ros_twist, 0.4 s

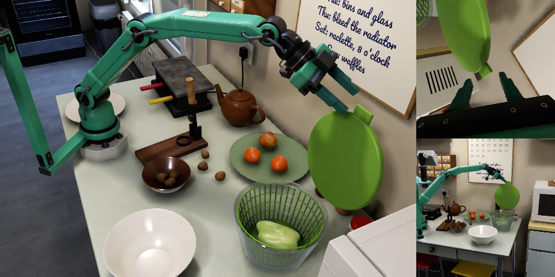R 751 -86 404, 84 -10 -54, 26 93 24, 55. Camera 706 -834 821, -28 74 -61, 94 35 0

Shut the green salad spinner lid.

twist: {linear: {x: 0.066, y: -0.015, z: -0.048}, angular: {x: -0.03, y: 0.01, z: 0.00}}
gripper: {position: 0.055}
